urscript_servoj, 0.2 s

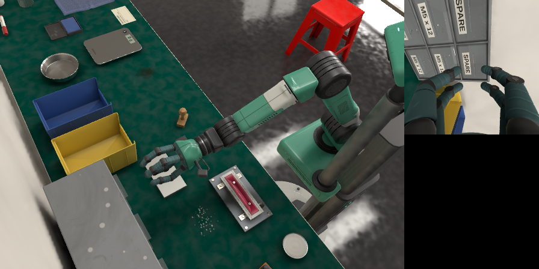R joints -79 28 98 -16 -27 16, 170 720 259, 7 98 -17, 6 17 98, 36, tips 18 -26 147, 18 26 147, -18 26 147, -18 -26 147. Torso joints 637. Camera -228 879 1096, 43 -35 -83, -54 -84 7
servoj([-1.3766, 0.4964, 1.7084, -0.2729, -0.4746, 0.2755])
rq_move(183)
set_thumb([0.018, -0.026, 0.147])
set_index([0.018, 0.026, 0.147])
set_middle([-0.018, 0.026, 0.147])
set_ring([-0.018, -0.026, 0.147])
set_torso([0.637])

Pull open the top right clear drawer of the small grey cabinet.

servoj([-1.3528, 0.6230, 1.6047, -0.3389, -0.6290, 0.2812])
rq_move(182)
